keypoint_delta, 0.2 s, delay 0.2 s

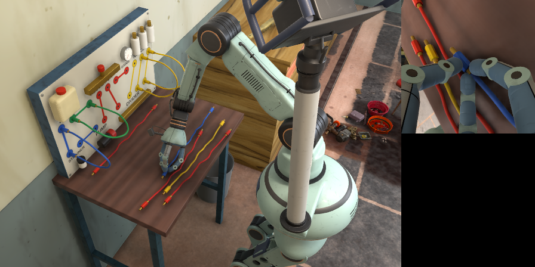R -117 1087 937, -24 71 -66, 24 70 67, 9, tips 0 -16 146, 10 5 146, -9 5 146. Base. Camera 1948, 0 70 72, 100 -1 0

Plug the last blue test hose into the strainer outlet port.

R489476501478490502479480485t500500500i496499498m504499497 B500500500
